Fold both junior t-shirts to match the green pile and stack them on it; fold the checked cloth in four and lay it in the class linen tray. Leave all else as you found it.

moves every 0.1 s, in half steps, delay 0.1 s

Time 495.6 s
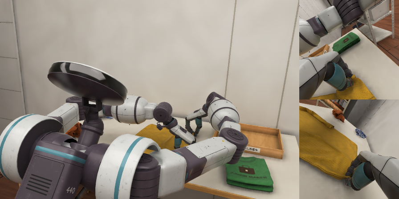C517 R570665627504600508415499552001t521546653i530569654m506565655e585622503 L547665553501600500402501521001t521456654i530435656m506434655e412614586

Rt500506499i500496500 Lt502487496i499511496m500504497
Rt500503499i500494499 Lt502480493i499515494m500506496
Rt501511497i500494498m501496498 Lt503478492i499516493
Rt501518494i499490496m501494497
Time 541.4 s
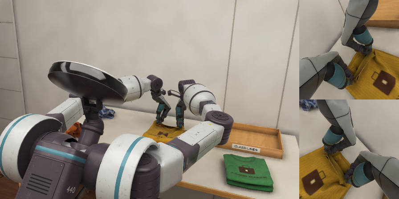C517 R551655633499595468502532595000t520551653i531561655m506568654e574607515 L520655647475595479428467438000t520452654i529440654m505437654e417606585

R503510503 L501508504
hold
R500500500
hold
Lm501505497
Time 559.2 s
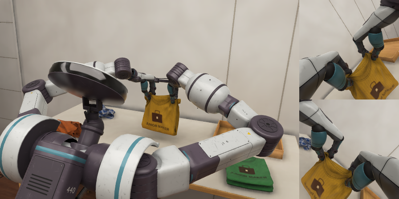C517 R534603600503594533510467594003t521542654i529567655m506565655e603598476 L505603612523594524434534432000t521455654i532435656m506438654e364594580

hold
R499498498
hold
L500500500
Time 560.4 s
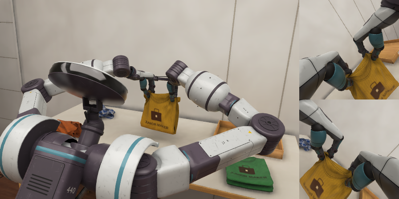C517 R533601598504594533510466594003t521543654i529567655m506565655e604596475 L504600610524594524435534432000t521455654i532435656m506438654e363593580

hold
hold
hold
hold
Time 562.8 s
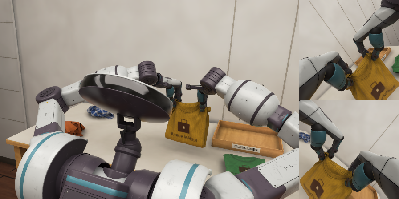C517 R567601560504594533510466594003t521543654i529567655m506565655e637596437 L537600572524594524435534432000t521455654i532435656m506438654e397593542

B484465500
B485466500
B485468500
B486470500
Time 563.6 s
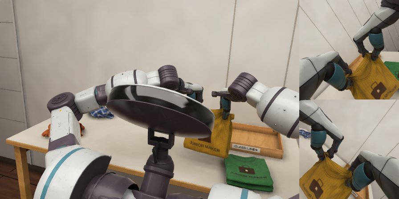C517 R587600537504594534510466594003t521543654i529567655m506565655e657596414 L558600549524594525435534432000t521455654i532435656m506438654e417593519

B493486500
B495490500
B497494500
hold
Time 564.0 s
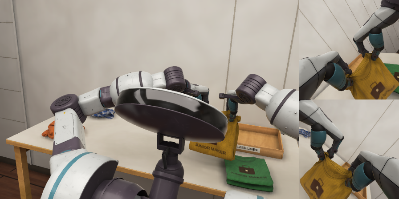C517 R592600532504594534510466594003t521543654i529567655m506565655e662596408 L562600544524594525435534432000t521455654i532435656m506438654e421593514

hold
hold
hold
hold
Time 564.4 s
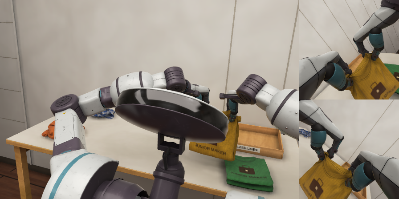C517 R592601532504594533510466594003t521543654i529567655m506565655e662596408 L562600544524594524435534432000t521455654i532435656m506438654e422593513

hold
hold
hold
hold
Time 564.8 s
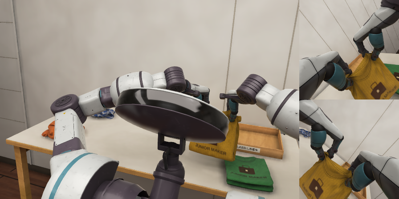C517 R592601531504594533510466594003t521543654i529567655m506565655e662596408 L562600544524594524435534432000t521455654i532435656m506438654e422593513

hold
hold
hold
hold
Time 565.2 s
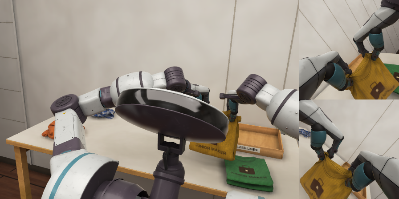C517 R592601531504594533510466594003t521543654i529567655m506565655e662596408 L562600544524594524435534432000t521455654i532435656m506438654e422593513

hold
hold
hold
hold
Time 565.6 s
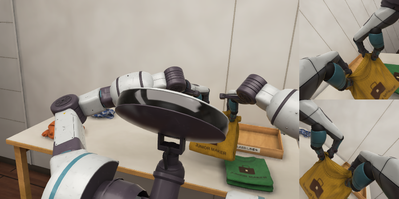C517 R592601531504594533510466594003t521543654i529567655m506565655e662596408 L562600544524594524435534432000t521455654i532435656m506438654e422593513

hold
hold
hold
hold
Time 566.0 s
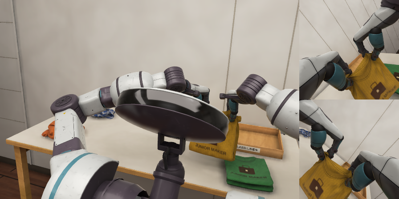C517 R592601531504594533510466594003t521543654i529567655m506565655e662596408 L562600544524594524435534432000t521455654i532435656m506438654e422593513

hold
hold
R513500490500498500500 L513500488500498500500
R531500481500494500500 L529500475500496500500
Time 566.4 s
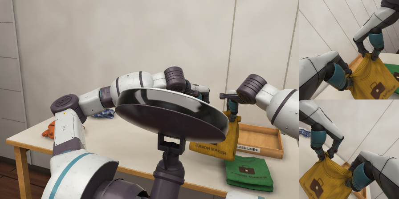C517 R592601531504594533510466594003t521543654i529567655m506565655e662596408 L562600544524594524435534432000t521455654i532435656m506438654e422593513

R550500469500492500500 L549500461500492500500
R563500459501490502500 L560500452500488500500e565476513
R566500456501490502500 L565500448501488502500
R566500456500488500500e523508424 L563498447503490501500
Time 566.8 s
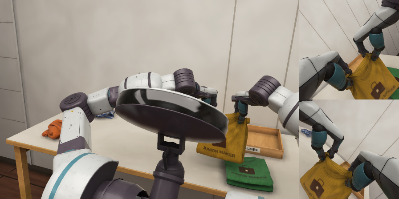C517 R601601526502594534505466594003t521543654i529567655m506565655e667598397 L572601536523594525439534429000t521455654i532435656m506438654e432590516

R562500460500488500500 L556502452500490500500
R557500464501490502500 L553502455500490500500
R552500468501492502500 L550502458500492500500e567480501
R548500470500492500500 L545504462500492500500e559478498
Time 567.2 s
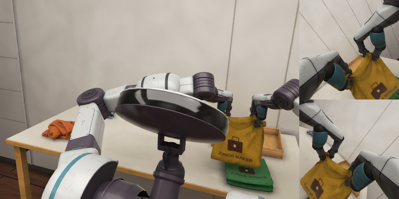C517 R615601517499594534497466594003t522543654i529567655m506565655e672601382 L584601526520594527444534424000t521455654i532435656m506438654e449586517

R541500473500492500500 L539504467500492500500
R536498477500494500500 L534504471502494499500
R531502481498496501500 L530506477501496502500
R526502485500496500500 L525506481500496500500
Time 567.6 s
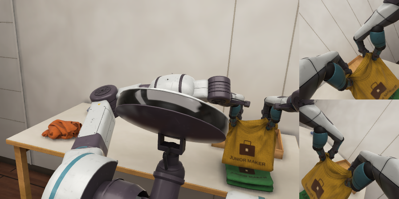C517 R624601511497594535492465593003t522543654i529567655m506565655e674603372 L593602519519594529449534421000t521455654i532435656m506438654e461583517

R517502489500496500500 L517506484
R512500493 L511508489500498500500
R505504496 L506512493
R504516499 L504522499
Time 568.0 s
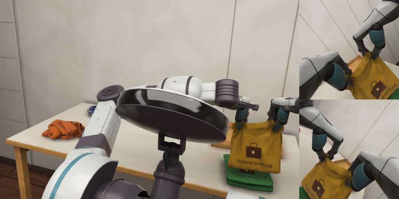C517 R629601508496594534490466593003t522543654i529567655m506565655e674604368 L598603515518594529450534420000t521455654i532435656m506438654e467583517

R502532499e501504487 L501538502e497514503
R500544500 L499550503e495520504
R500538500 L498544501e497520503
R500528500 L499532498
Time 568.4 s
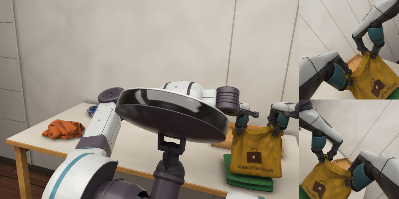C517 R629607508496594534490466593002t522543654i529567655m506565655e674605366 L598611515518594529450534420000t521455654i532435656m506438654e467586517

R500514500 L499518498
hold
hold
hold
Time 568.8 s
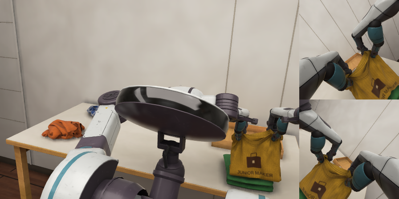C517 R629611508496594534490466593002t522543654i529567655m506565655e674606364 L598615515518594529450534420000t521455654i532435656m506438654e467589518

hold
hold
hold
L501500502
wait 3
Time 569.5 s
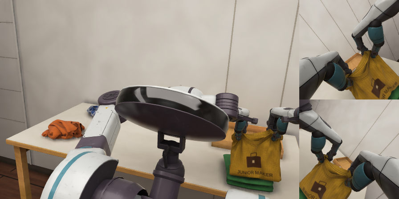C517 R629611508496594534490466593002t522543654i529567655m506565655e674606364 L598615515518594529450534420000t521455654i532435656m506438654e467589518

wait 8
R497490499 L497490499
R496484500500498500500 L495482498
R492482501 L491480499
R490490502 L487488501500498500500
R489512504 L488506503
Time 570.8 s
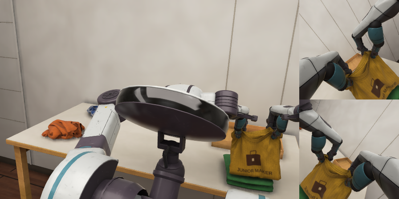C517 R628608508496594534489466593002t522543654i529567655m506565655e674605365 L597612515518594529450534420000t521455654i532435656m506438654e466587518

R491532506498500501500 L491524506498500501500
R498538512496500500500 L499534513496500501500
R503534518493500499500 L504532520495500504500e494510502
R506530526491498499500 L509528527493502505500
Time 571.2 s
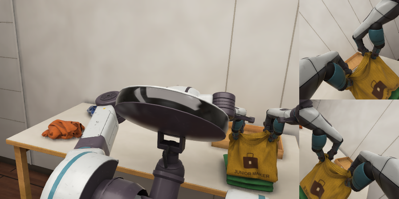C517 R626613509496594532489467594002t522543654i529567655m506565655e674607367 L595616516517594528451533419000t521455654i532435656m506438654e464590518

R509526533491498499500 L511522532491502506500
R512528536490498497500 L510522537491502506500
R511526539488498498500 L513520538491502506500
R510524537489498500500 L510520537491502504500
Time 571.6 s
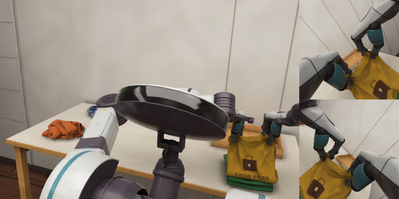C517 R628620516497597526487474596002t522543654i529567655m506565655e673608375 L597621523513597522449526418000t521455654i532435656m506438654e465592518

R508524536491500499500 L508520536491502504500e503508501
R507526534490500497500e492496540 L507522534491502506500
R507526534488500498500e492492538 L507522534491502506500
R506526532488498498500 L508522531491502506500
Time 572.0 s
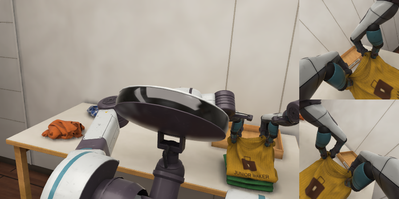C517 R630626523497598518486482597002t522543654i529567655m506565655e671608384 L599627530509598515446518417000t521455654i532435656m506438654e466595519

R506530532488498498500 L508526531490502506500t503475491
R508530531488498496500 L510528530490502506500
R510530530488498496500 L512530530490502506500
R509532529488498496500 L511532528490502506500
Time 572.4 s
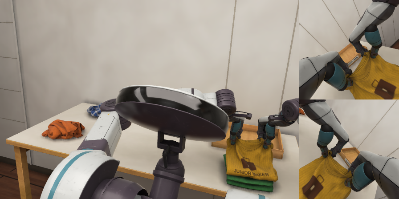C517 R632632530498600508485491598002t522542654i529567655m506564655e669608394 L601632537504600507445508417000t521455654i532435656m506438654e469597519

R509534529486498497500 L511532528490502506500
R509534527486496497500 L512534525489504509500
R508536525486496497500 L510536524489504509500e527508498
R506538521486498497500 L509538522489502509500e523508497
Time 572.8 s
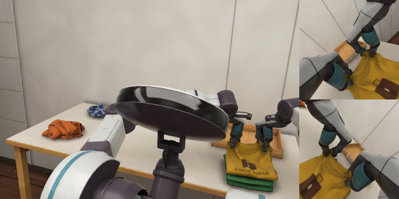C517 R634639536500600498482502598002t522542654i529566655m506564655e665609403 L603639542499600498443498418000t521455654i532435656m506438654e474601518

R504536520486498497500e483496537 L507536519489502509500
R505538517483496496500 L505538517489504509500
R502538516483496496500 L505538517489504509500
R500536515486498497500 L503538514489502509500
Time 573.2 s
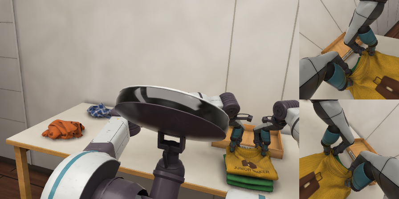C517 R635648539502599486480514597002t522542654i529566655m506564655e661609412 L604647546491599489441486420000t521455654i532435656m506438654e479603518

R503530512490498496500 L502532510490502506500
R502524506492498497500 L502524506495502504500
R500518504495500498500 L501518504497502503500
R501514504497500499500 L500518504
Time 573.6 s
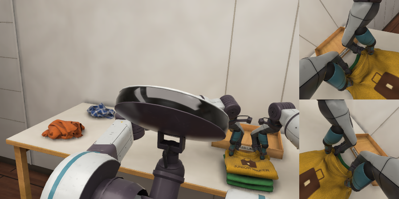C517 R635654542505597478479523595002t522542654i529566655m506564655e657610419 L605653548486597482441478423000t521455654i532436655m506439654e483606517

hold
hold
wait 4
R503508503 L500512504
R503504503 L500510506499500503500
